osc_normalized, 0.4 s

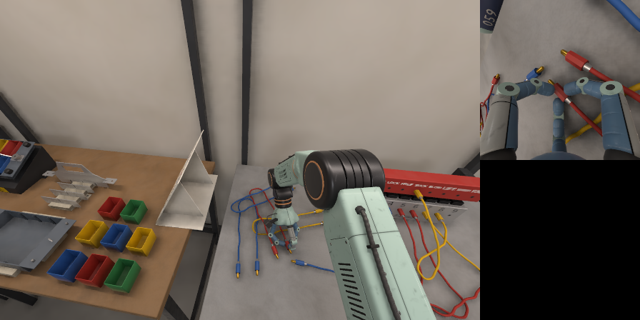R 402 97 867, -58 -22 -79, 74 27 -62, 18, tips 0 -18 132, 16 6 131, -15 6 131. Base. Camera 52 222 1566, 75 11 -66, 14 -99 0

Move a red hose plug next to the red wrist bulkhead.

[-0.001, 0.003, 0.034, 0.000, 0.000, 0.000, 0.99, 0.000, 0.000, 0.000, 0.000, 0.000, 0.000, 0.000, 0.000, 0.000, 0.000, 0.000, 0.000]
